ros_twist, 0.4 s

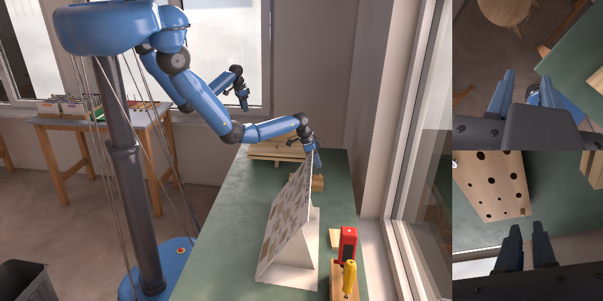R 657 -299 896, 31 -24 -92, 63 78 1, 17. L 592 260 1003, 21 2 -98, -17 -98 -5, 36. Base. Camera -235 -1308 1648, 36 81 -46, 90 -43 -6

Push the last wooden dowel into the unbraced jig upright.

right_twist: {linear: {x: 0.007, y: -0.024, z: -0.025}, angular: {x: -0.01, y: 0.01, z: 0.00}}
right_gripper: {position: 0.017}
left_twist: {linear: {x: 0.000, y: 0.000, z: 0.000}, angular: {x: 0.00, y: 0.00, z: 0.00}}
left_gripper: {position: 0.036}
cmd_vel: {linear: {x: 0.000, y: 0.000}, angular: {z: 0.000}}
